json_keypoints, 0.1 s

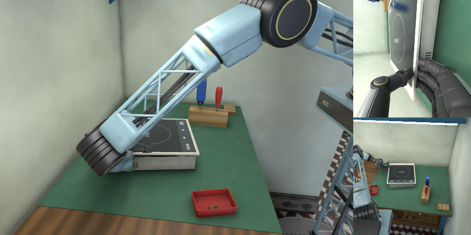R 862 61 100, 6 -83 -55, -4 55 -83, 0, tips 0 -8 171, 30 16 178, 0 16 177, -30 15 178. Base. Camera 685 741 557, 0 -90 -43, -100 -2 4
{"arm": {"points": [855.4, 161.1, 166.3, 862.9, 55.7, 108.5, 862.0, 67.0, 91.5], "thumb": [0.0, -8.0, 171.2], "index": [30.3, 16.1, 178.0], "middle": [0.0, 15.8, 177.3], "ring": [-30.3, 15.0, 177.7]}, "base": [0.0, 0.0, 0.000]}

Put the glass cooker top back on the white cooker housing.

{"arm": {"points": [855.2, 166.0, 165.4, 862.4, 62.9, 103.6, 861.5, 74.6, 87.3], "thumb": [0.0, 6.4, 163.4], "index": [30.3, 1.3, 171.6], "middle": [0.0, 5.4, 172.9], "ring": [-30.3, 7.9, 175.1]}}
